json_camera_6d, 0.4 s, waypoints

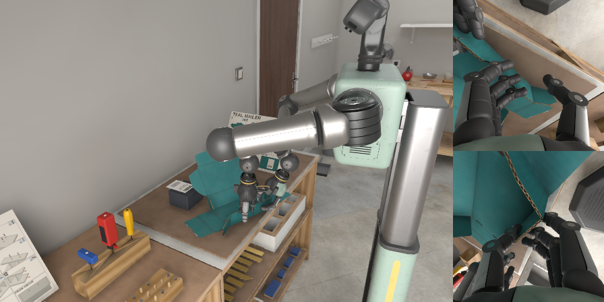R 163 236 1397, -38 81 44, 90 44 -3, 1, tips 0 -20 149, 23 19 148, 0 -1 143, -23 -7 140. L 78 253 1309, -2 89 45, -16 44 -88, 37, tips 0 35 145, 23 -33 147, 0 -20 143, -23 -8 135. Base. Camera 1654, -3 -92 -40
{"right": {"position": [0.163, 0.236, 1.397], "rotation": [0.217, -0.383, 0.898, 0.898, 0.440, -0.029], "gripper": 0.001, "thumb": [0.000, -0.020, 0.149], "index": [0.023, 0.019, 0.148], "middle": [0.000, -0.001, 0.143], "ring": [-0.023, -0.007, 0.140]}, "left": {"position": [0.078, 0.253, 1.309], "rotation": [0.987, 0.092, -0.130, -0.157, 0.442, -0.883], "gripper": 0.037, "thumb": [0.000, 0.035, 0.145], "index": [0.023, -0.033, 0.147], "middle": [0.000, -0.020, 0.143], "ring": [-0.023, -0.008, 0.135]}, "base": [0.000, 0.000, 0.000]}

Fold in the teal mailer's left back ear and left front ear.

{"right": {"position": [0.161, 0.236, 1.397], "rotation": [0.203, -0.387, 0.899, 0.899, 0.438, -0.014], "gripper": 0.000, "thumb": [0.000, 0.024, 0.123], "index": [0.023, -0.008, 0.138], "middle": [0.000, -0.008, 0.139], "ring": [-0.023, -0.007, 0.139]}, "left": {"position": [0.074, 0.253, 1.311], "rotation": [0.988, 0.075, -0.138, -0.157, 0.426, -0.891], "gripper": 0.052, "thumb": [0.000, 0.035, 0.145], "index": [0.023, -0.033, 0.147], "middle": [0.000, -0.034, 0.147], "ring": [-0.023, -0.067, 0.145]}, "base": [0.000, 0.000, 0.000]}
